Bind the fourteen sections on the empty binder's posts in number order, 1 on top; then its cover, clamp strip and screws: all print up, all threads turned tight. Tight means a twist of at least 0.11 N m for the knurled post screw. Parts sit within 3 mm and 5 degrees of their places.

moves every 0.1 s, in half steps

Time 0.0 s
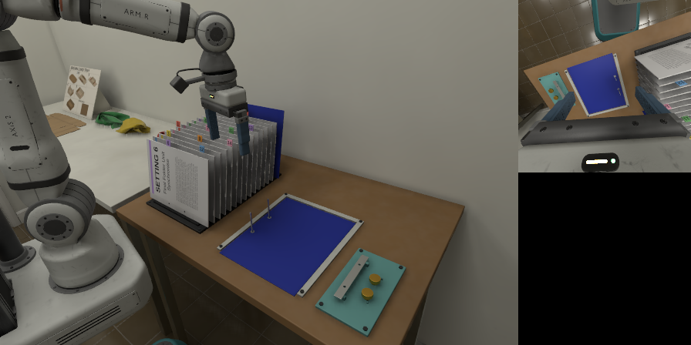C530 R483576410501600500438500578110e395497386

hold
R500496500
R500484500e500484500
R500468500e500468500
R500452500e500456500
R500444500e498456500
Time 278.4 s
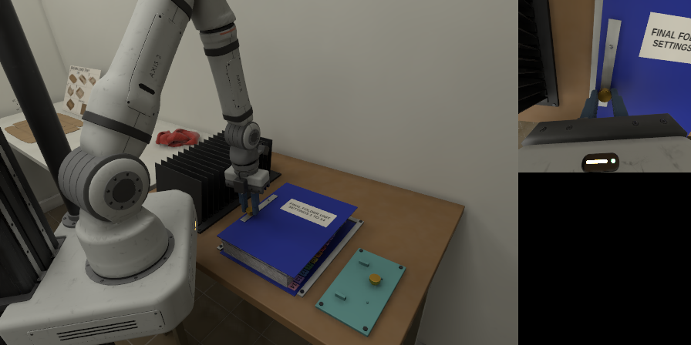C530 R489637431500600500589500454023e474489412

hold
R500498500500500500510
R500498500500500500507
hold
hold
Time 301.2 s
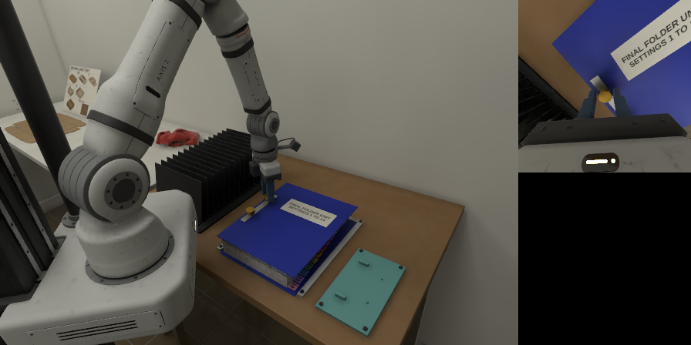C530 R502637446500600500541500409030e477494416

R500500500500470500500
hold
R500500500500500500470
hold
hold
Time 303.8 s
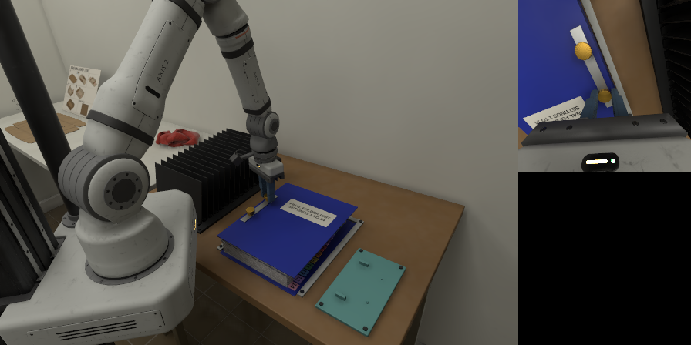C530 R501637446500600500454500589023e477494416

R502498502500616498500
R502498502498614498500
R502498502498614498500
R502498502498614498500
R502498500500616498500
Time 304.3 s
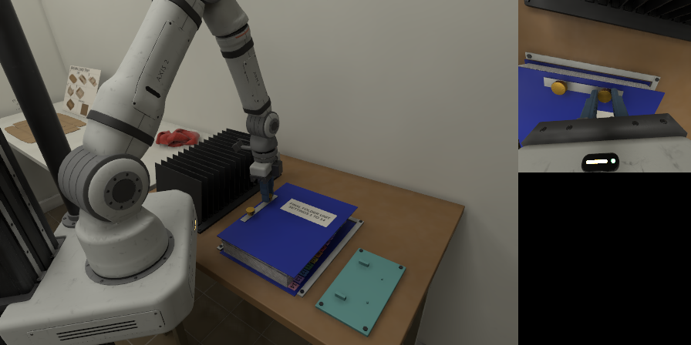C530 R501637446500600500549500587023e477494416

R502498500498614498500
R502498500498614498500
R502498500498614498500
R502498500500616498500
R502498500500616498500
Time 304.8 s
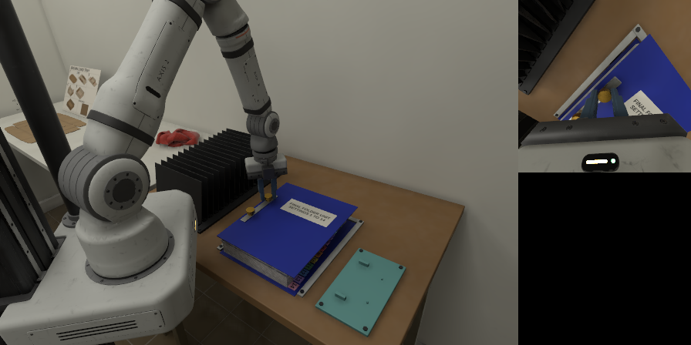C530 R501637446500600500600500507023e477494416

R502498500500608498500
R500498500500570498500
R500498500500530498500
hold
hold
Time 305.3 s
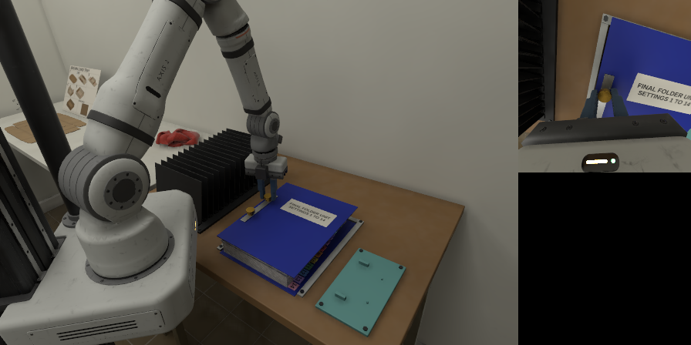C530 R502637446500600500594500466023e477494416

R500498500500498500510
R500498500500500500507
hold
hold
R500500498500492500500
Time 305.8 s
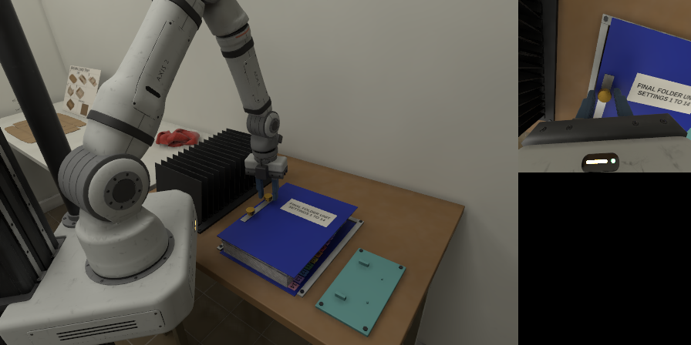C530 R502637446500600500594500466030e477494416

R500500498500456500500
R500500500500414500500
R500500500500390500500
R500500500500386500500
R500500500500386500500
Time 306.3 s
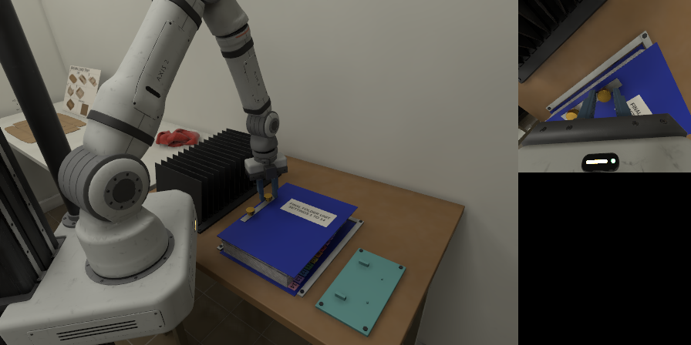C530 R502637446500600500591500542030e477494416

R500498500500386502500
R500500500500386502500
R500500500500386502500
R500500500500384500500
R500498500500384500500
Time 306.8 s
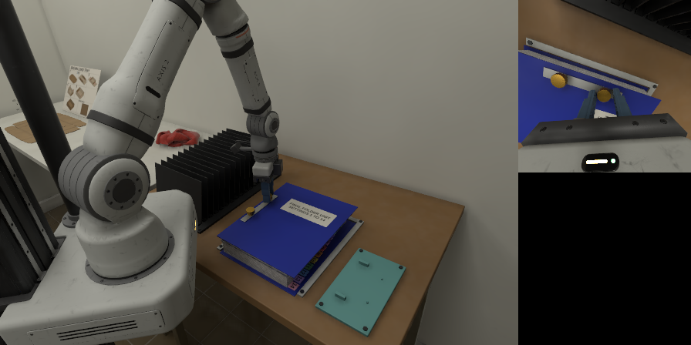C530 R502637446500600500515500599030e477494416

R500498500500384502500
R500500500500386502500
R500500500500386502500
R498500498500386502500
R500500500502384502500
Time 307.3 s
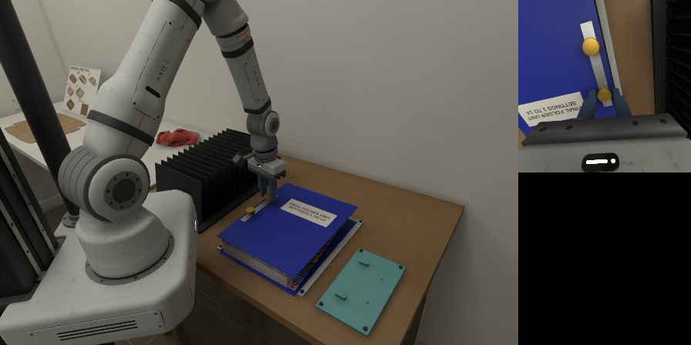C530 R501637446500600500426500567030e477494416

R500500500502384500500
R500500500500386500500
R498498500500386500500
R500500500500386502500
R500500500500384502500
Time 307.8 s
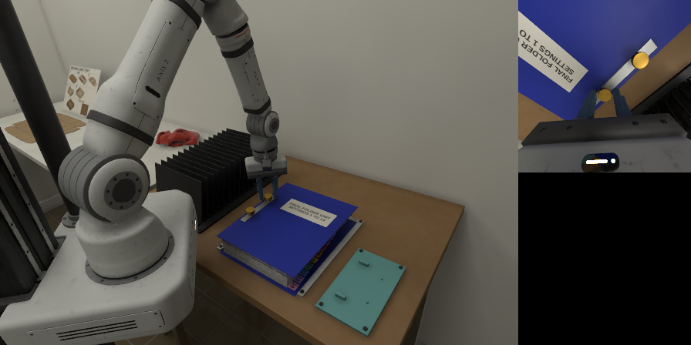C530 R502637446500600500403500475030e477494416

R500500500500386500500
R500498500502386500500
R500498498502386500500
R500500498500384502500
R500500500500384500500
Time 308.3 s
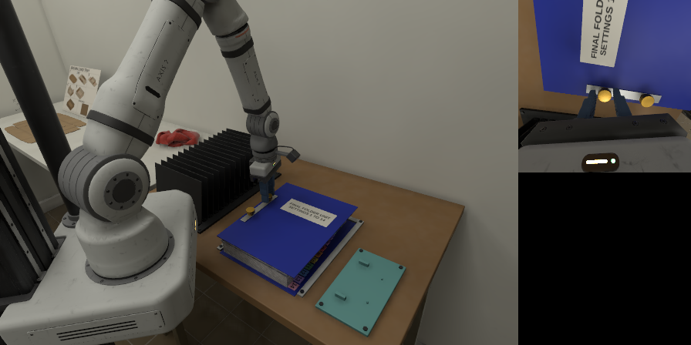C530 R502637446500600500468500405030e477494416

R500500502500386500500
R500500500500386500500
R500500500500392502500
R500500500500428502500
hold
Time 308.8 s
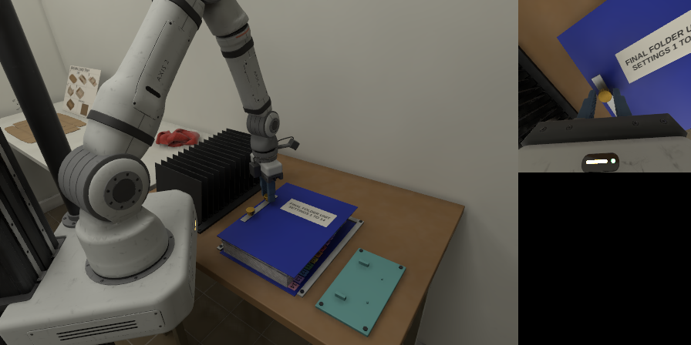C530 R502637446500600500546500411030e477494416

hold
R500500500500500500470
hold
hold
hold
hold
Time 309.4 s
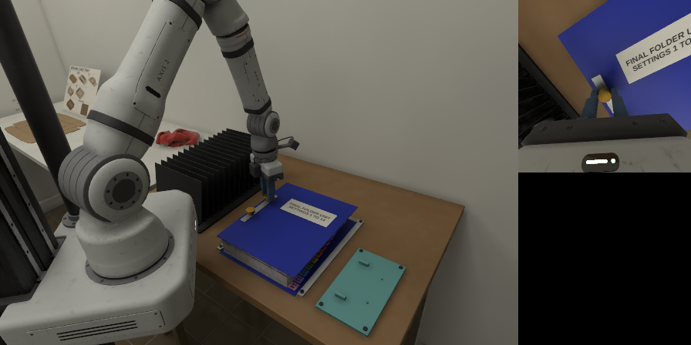C530 R502637446500600500546500411023e477494416

hold
R500498500500508500500
R500498500500544500500
R500498500500584498500
R500498500500608498500
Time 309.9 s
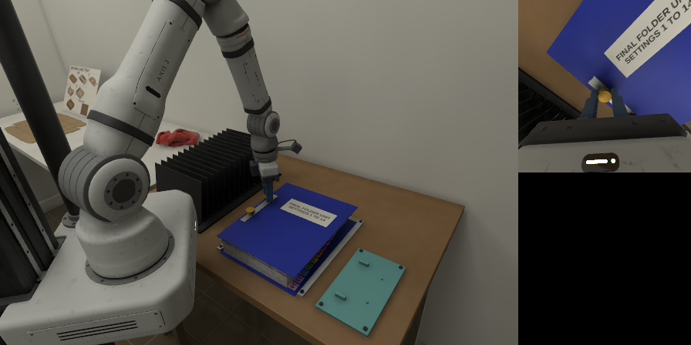C530 R502637446500600500511500401023e477494416

R498498500500614498500
R498498500500616498500
R498498502500616498500
R498498502500614500500
R500498502500614500500
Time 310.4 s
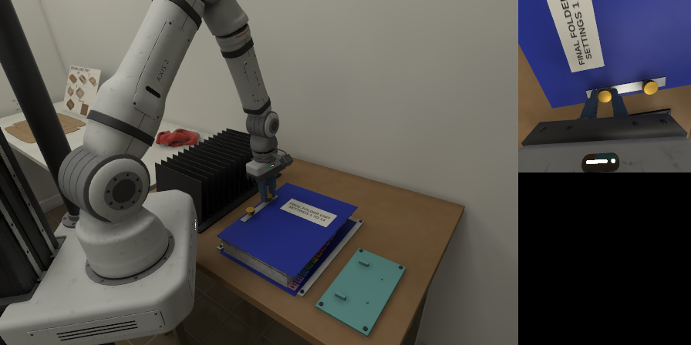C530 R502637446500600500423500436023e477494416

R500498502500614500500
R500498502500616500500
R500498502500616500500
R500498502500614498500
R500498502500614498500
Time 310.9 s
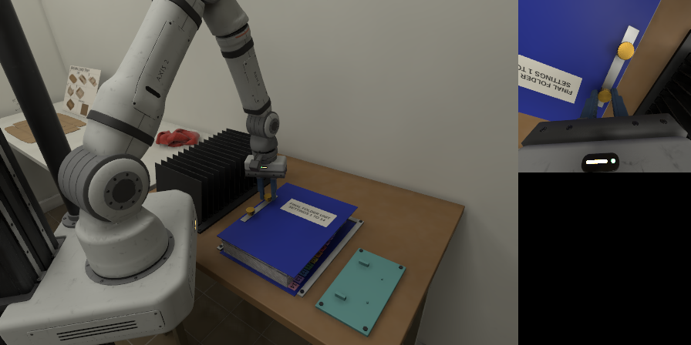C530 R501637446500600500404500529023e477494416

R500498502500614498500
R502498502500616498500
R502498502500614498500
R502498502498614498500
R502498502498614498500
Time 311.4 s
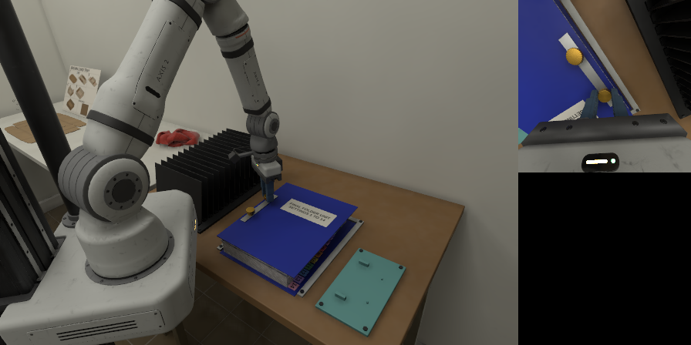C530 R501637446499600500472500596023e477494416

R502498502498616498500
R502498502500616498500
R502498502500614498500
R502498500498614498500
R502498500498614498500
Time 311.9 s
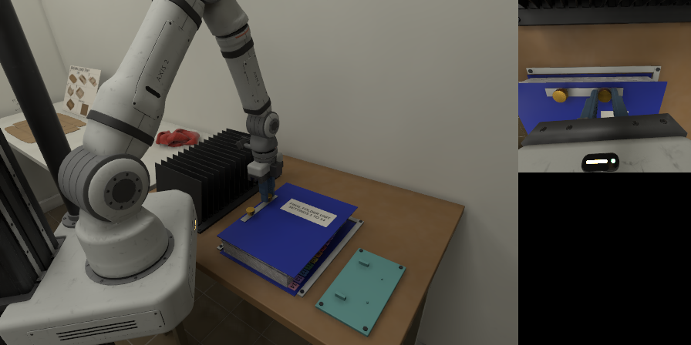C530 R501637446500600500565500576023e477494416

R502498500498614498500
R502498500500614498500
R502498500500616498500
R502498500500616498500
R502498500498608498500
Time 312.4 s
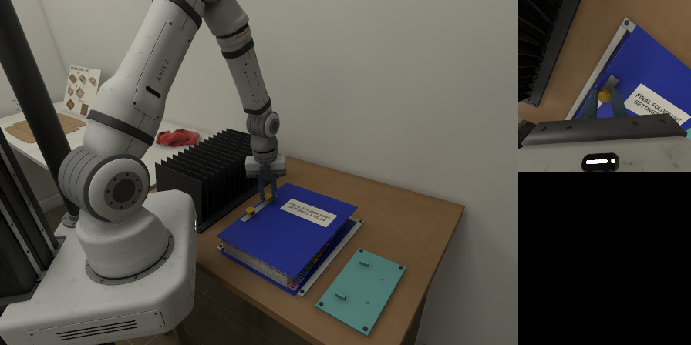C530 R502637446500600500599500488023e477494416

R500498500498570498500
R500498500500530498500
hold
hold
R500498500500500500510
R500498500500500500507
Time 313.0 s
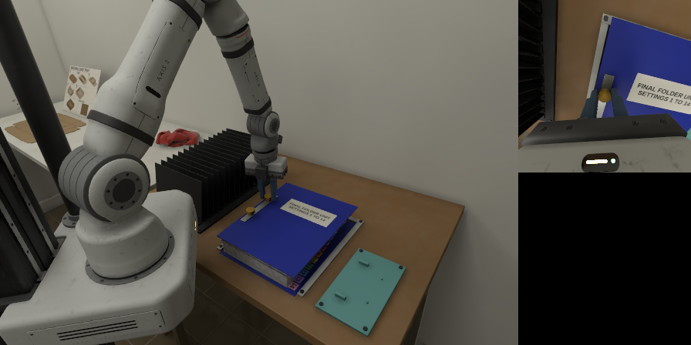C530 R502637446500600500594500466023e477494416

hold
hold
R500500498500492500500
R500500498500456500500
R500500500500414500500
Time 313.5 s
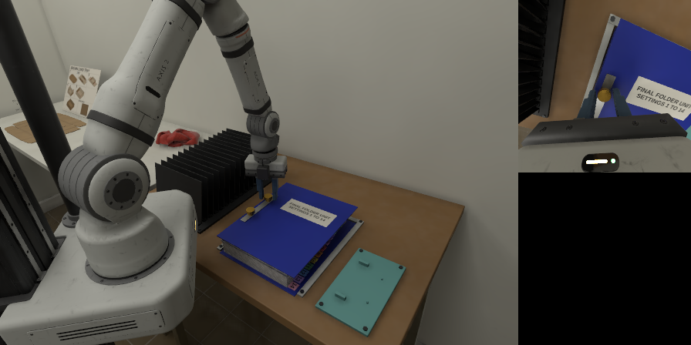C530 R502637446500600500599500484030e477494416

R500500500500390500500
R500500500500386500500
R500500500500386502500
R500498500500386502500
R500500500500384502500
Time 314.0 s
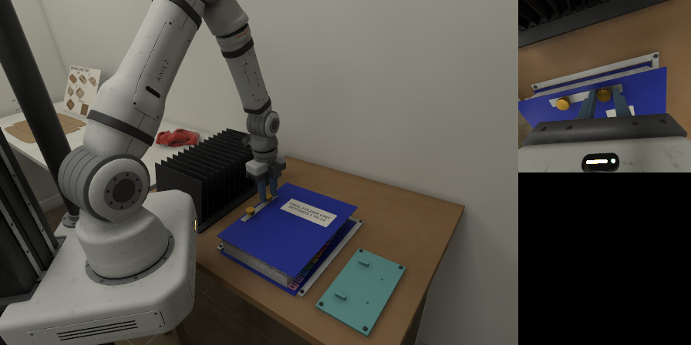C530 R502637446500600500568500573030e477494416

R500500500500384502500
R500500500500386502500
R500498500502386500500
R500498498502386500500
R498500498500384500500
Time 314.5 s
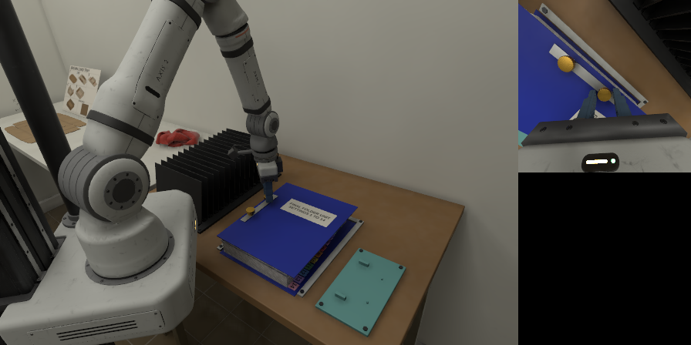C530 R502637446500600500476500597030e477494416

R500500500500384502500
R500500502500384502500
R500500500500386502500
R500500500500386500500
R500500500500386500500
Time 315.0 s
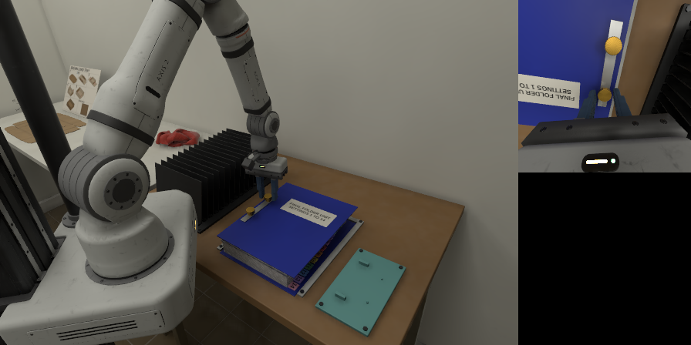C530 R502637446500600500406500533030e477494416

R500500500500384500500
R500500500500384502500
R500500500500386502500
R500498500502386502500
R500498498502386500500
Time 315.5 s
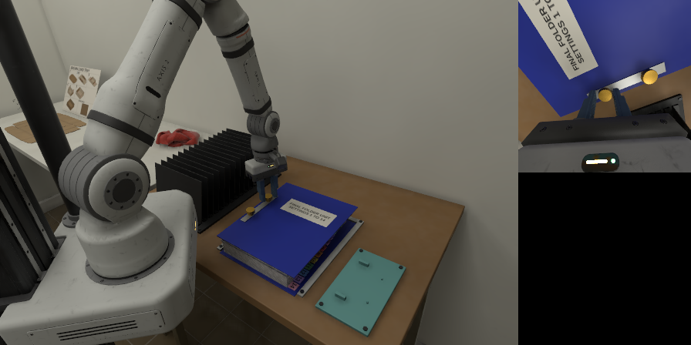C530 R502637446500600500420500439030e477494416

R500498500502384500500
R500500500500384500500
R500500500500386500500
R500500500500386500500
R498500500500384502500
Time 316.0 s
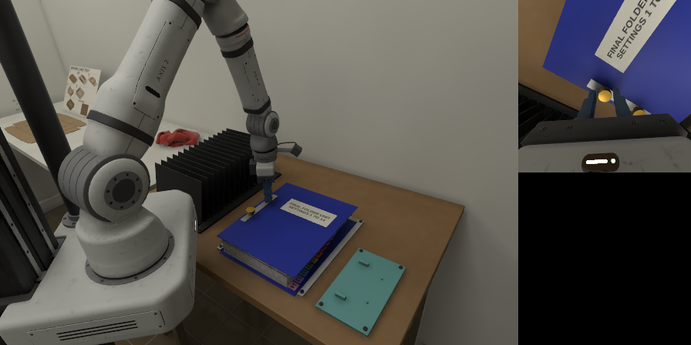C530 R502637446500600500507500400030e477494416

R500500500500392502500
R500500500500430500500
R500500500500470500500
hold
R500500500500500500470
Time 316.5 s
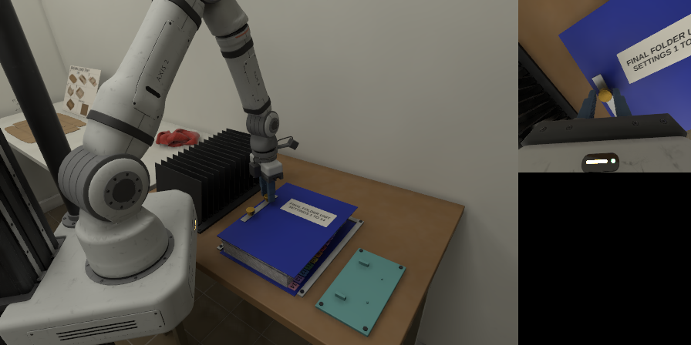C530 R502637446500600500547500412030e477494416

hold
hold
hold
R500498500500508500500
R500498500500544500500
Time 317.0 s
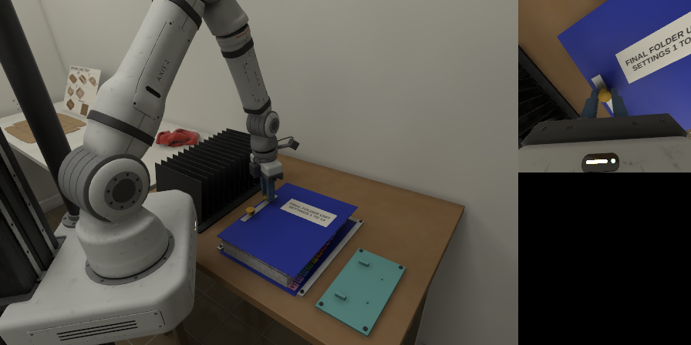C530 R502637446500600500543500410023e477494416

R500498500500584500500
R500498500500610498500
R500498500500614498500
R500498500500614498500
R500498500500614500500
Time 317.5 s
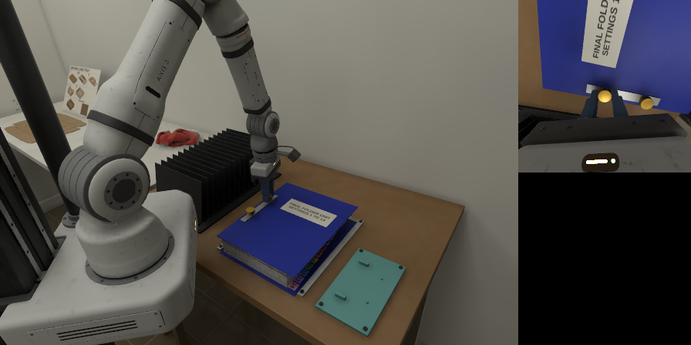C530 R502637446500600500454500411023e477494416

R500498502500616500500
R500498502500616498500
R500498502498616498500
R500498502500614500500
R500498502500614500500
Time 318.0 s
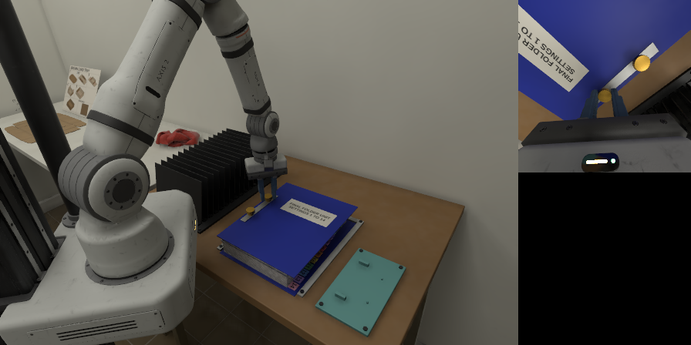C530 R502637446500600500401500490023e477494416

R500498502500614498500
R500498502500616498500
R500498502500616498500
R500498502500614498500
R502498502500614498500
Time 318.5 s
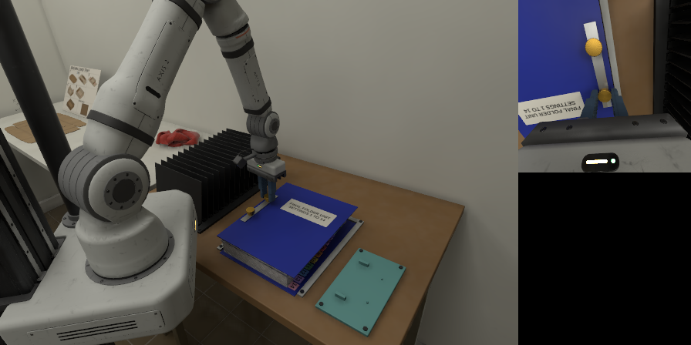C530 R501637446499600500437500577023e477494416

R502498502500614498500
R502498502500616498500
R502498502498616498500
R502498502498616498500
R502498500498614498500
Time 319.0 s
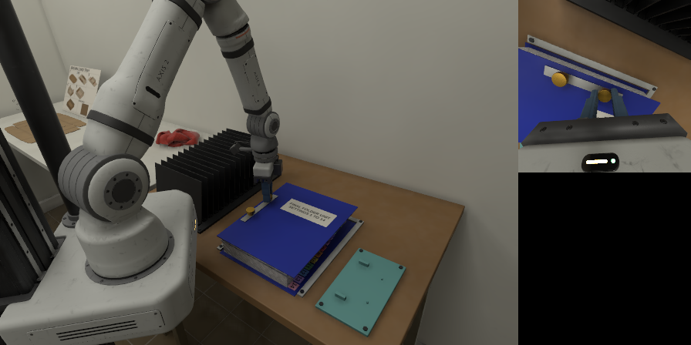C530 R501637446499600500530500595023e477494416

R502498500498614498500
R502498500498614498500
R502498500498614498500
R502498500498614498500
R502498500498616498500
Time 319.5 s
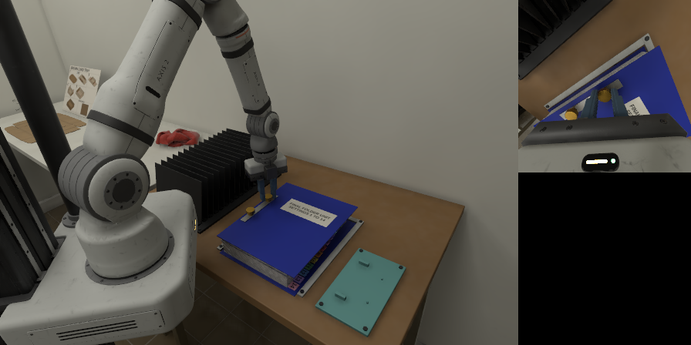C530 R501637446500600500596500528023e477494416

R502498500500616498500
R500498500500608498500
R500498500500570498500
R500498500500530500500
hold
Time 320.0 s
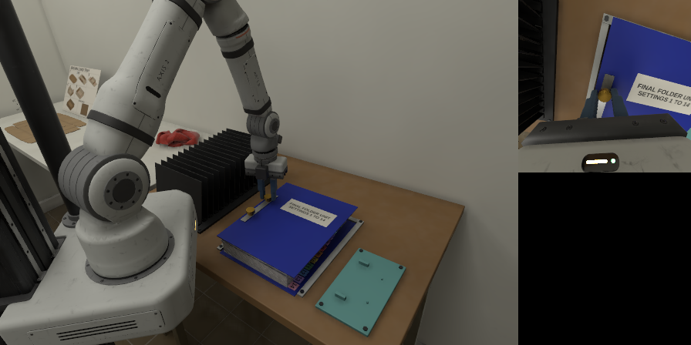C530 R502637446500600500594500467023e477494416

hold
hold
R500498500500500500510
R500498500500500500507
hold
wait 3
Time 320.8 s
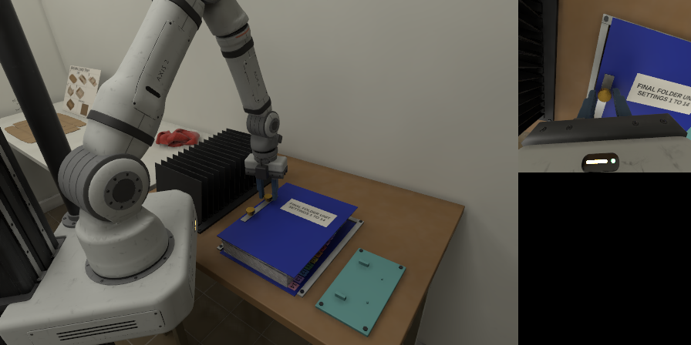C530 R502637446500600500594500467030e477494416

R500500498500476500500
R500500498500434500500
R500500500500400500500
R500500500500388500500
R500500500500386502500
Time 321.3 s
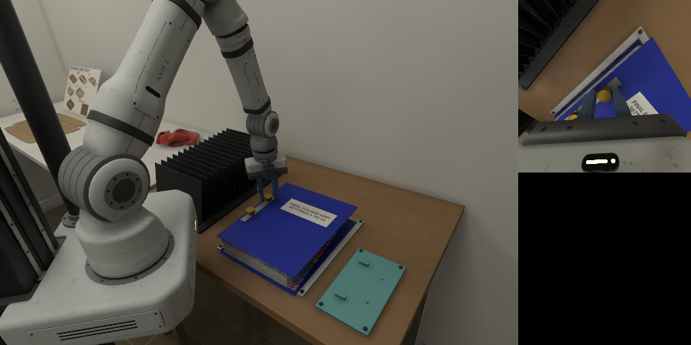C530 R502637446500600500594500533030e477494416

R500498500500384502500
R500498500500384502500
R500500500500384500500
R498500500500386502500
R500500500500386502500
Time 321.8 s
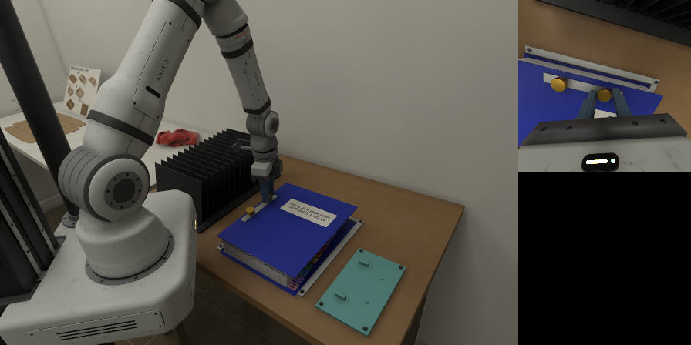C530 R501637446500600500524500597030e477494416

R500498500502386502500
R500500500502384500500
R500500500500384500500
R500500500500386500500
R500500500500386502500
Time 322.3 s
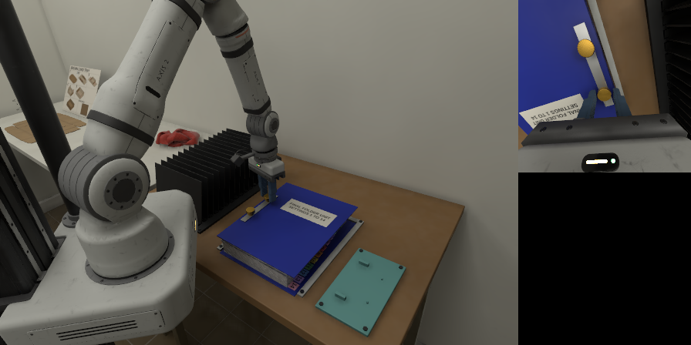C530 R502637446500600500432500574030e477494416

R500500498500386502500
R500500500500384500500
R500498500500384500500
R500498500500386500500
R500500500500386502500
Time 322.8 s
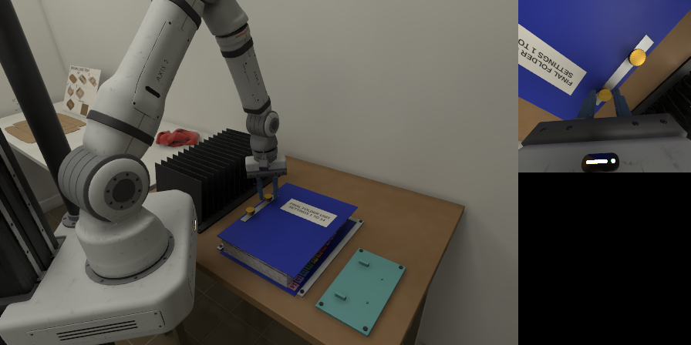C530 R502637446500600500401500484030e477494416

R500500500500386502500
R500500500500384502500
R500498500502384500500
R500500500502386500500
R500500500500386500500
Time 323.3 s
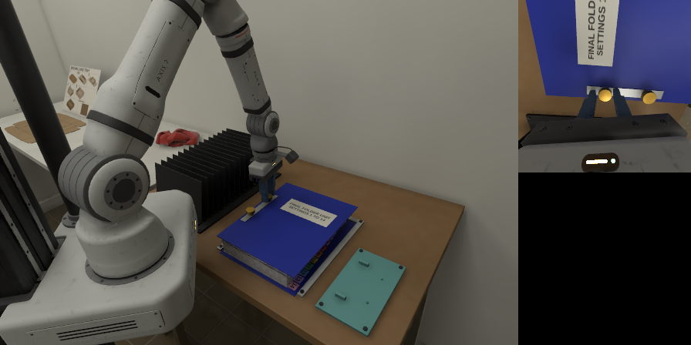C530 R502637446500600500459500409030e477494416

R500500500500386500500
R500500500500384502500
R500500498500384502500
R500500500500408500500
R498500500500452500500
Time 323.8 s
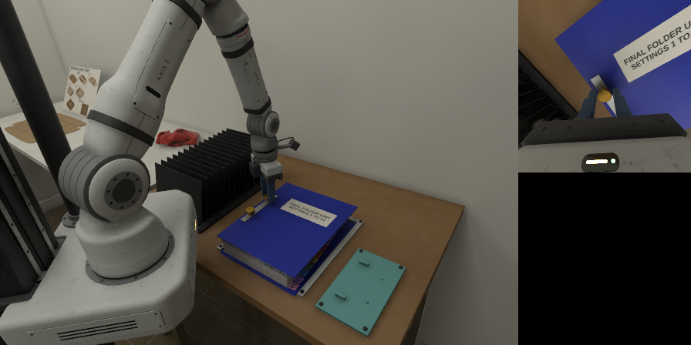C530 R502637446500600500545500411030e477494416

R498498500500486500500
hold
R502500500500500500470
R500500500
hold
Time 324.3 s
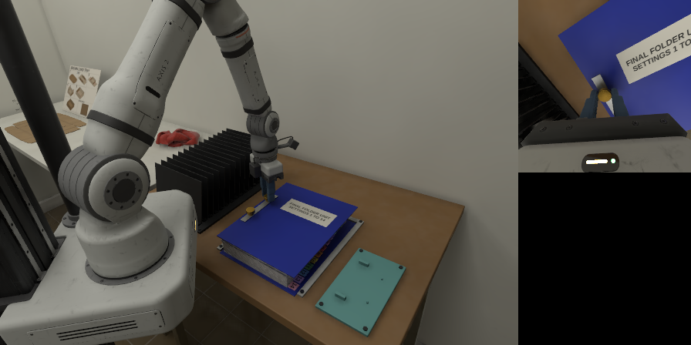C530 R502637446500600500547500412023e477494416

hold
R500500500500524500500
R500500500500566500500
R500500500500600500500
R500498500500614498500
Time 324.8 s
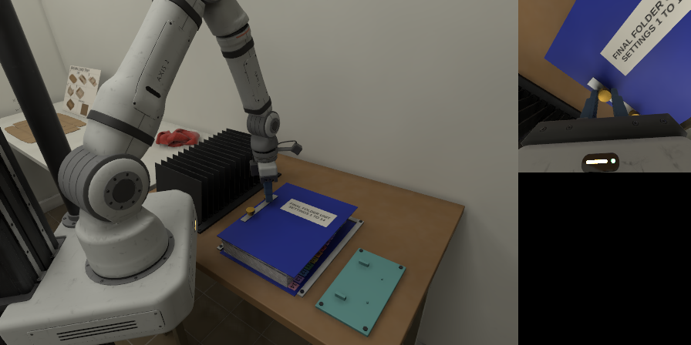C530 R502637446500600500502500400023e477494416

R500498500500614498500
R498498500500614498500
R498498500500616498500
R500498502500616498500
R500498502500616500500
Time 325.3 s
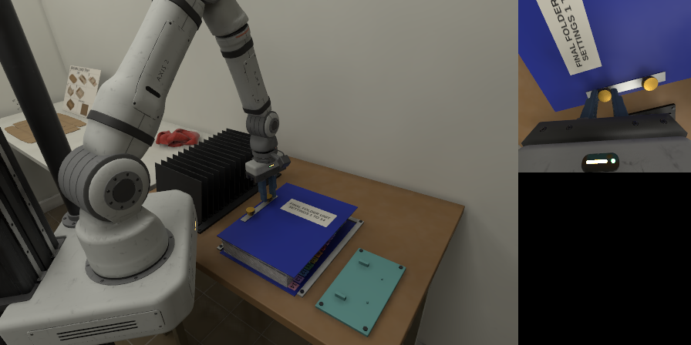C530 R502637446500600500417500444023e477494416

R500498502500614500500
R500498502500614500500
R500498502500616498500
R500498502500616498500
R500498502500616498500
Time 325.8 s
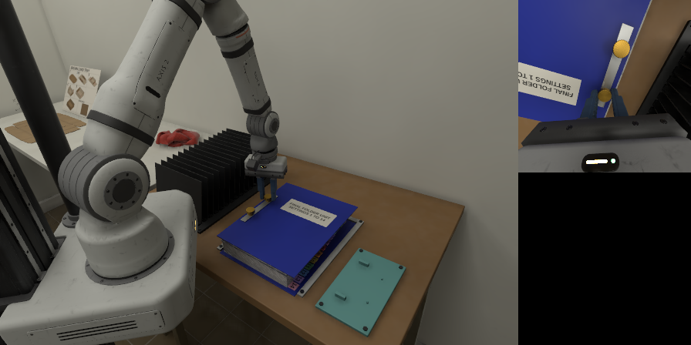C530 R501637446500600500407500538023e477494416

R500498502500616498500
R500498502500616498500
R502498502500616498500
R502498502500616498500
R502498502500616498500
